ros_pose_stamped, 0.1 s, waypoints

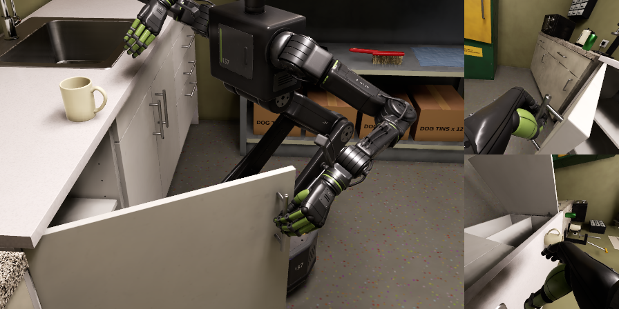R 367 -139 1014, 53 -49 -69, 58 81 -13, 92, tips 15 -7 125, 21 100 125, 4 100 126, -13 101 122, -28 100 105. L 397 507 769, 56 -58 -59, -72 -69 0, 0, tips 12 -42 122, 18 -49 124, 4 -50 125, -13 -57 123, -28 -49 110. Camera 1033 1104 1499, -54 -65 -54, -77 64 -1
right_pose: {position: {x: 0.3673, y: -0.1394, z: 1.0139}, orientation: {x: 0.255, y: 0.882, z: -0.178, w: 0.354}}
right_gripper: {position: 0.0922}
right_thumb: {thumb_x: 0.0151, thumb_y: -0.0069, thumb_z: 0.1246}
right_index: {index_x: 0.0208, index_y: 0.1003, index_z: 0.1253}
right_middle: {middle_x: 0.0038, middle_y: 0.1003, middle_z: 0.1257}
right_ring: {ring_x: -0.0125, ring_y: 0.1012, ring_z: 0.1219}
right_little: {little_x: -0.0283, little_y: 0.0997, little_z: 0.1049}
left_pose: {position: {x: 0.3972, y: 0.5074, z: 0.7691}, orientation: {x: 0.819, y: -0.352, z: 0.417, w: 0.177}}
left_gripper: {position: 0.0000}
left_thumb: {thumb_x: 0.0116, thumb_y: -0.0419, thumb_z: 0.1223}
left_index: {index_x: 0.0176, index_y: -0.0487, index_z: 0.1236}
left_middle: {middle_x: 0.0039, middle_y: -0.0498, middle_z: 0.1247}
left_ring: {ring_x: -0.0128, ring_y: -0.0569, ring_z: 0.1225}
left_little: {little_x: -0.0281, little_y: -0.0490, little_z: 0.1095}

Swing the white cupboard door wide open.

right_pose: {position: {x: 0.3670, y: -0.1393, z: 1.0135}, orientation: {x: 0.253, y: 0.880, z: -0.179, w: 0.359}}
right_gripper: {position: 0.0930}
right_thumb: {thumb_x: 0.0144, thumb_y: -0.0077, thumb_z: 0.1236}
right_middle: {middle_x: 0.0032, middle_y: 0.1000, middle_z: 0.1256}
right_little: {little_x: -0.0282, little_y: 0.0995, little_z: 0.1053}
left_pose: {position: {x: 0.4078, y: 0.5367, z: 0.7697}, orientation: {x: 0.835, y: -0.319, z: 0.418, w: 0.162}}
left_thumb: {thumb_x: 0.0195, thumb_y: -0.0718, thumb_z: 0.1068}
left_index: {index_x: 0.0198, index_y: -0.0355, index_z: 0.1172}
left_middle: {middle_x: 0.0047, middle_y: -0.0415, middle_z: 0.1200}
left_ring: {ring_x: -0.0121, ring_y: -0.0503, ring_z: 0.1194}
left_little: {little_x: -0.0280, little_y: -0.0490, little_z: 0.1095}
